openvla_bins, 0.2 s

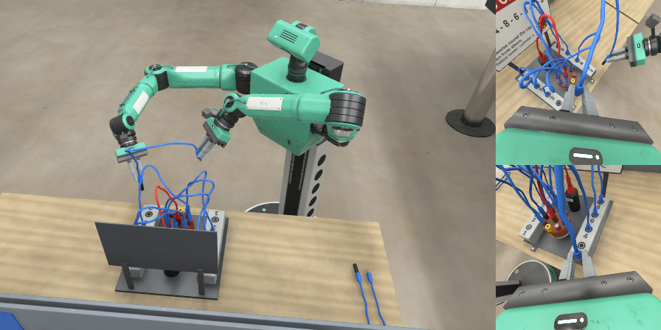R -408 45 1472, 30 95 1, -89 29 -35, 15. L -163 -42 1343, -61 74 30, -41 -62 67, 15. Base. Camera 1219, 4 -75 -66

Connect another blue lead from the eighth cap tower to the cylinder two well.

135 159 129 126 129 130 1 111 156 154 124 101 116 0 128 128 128
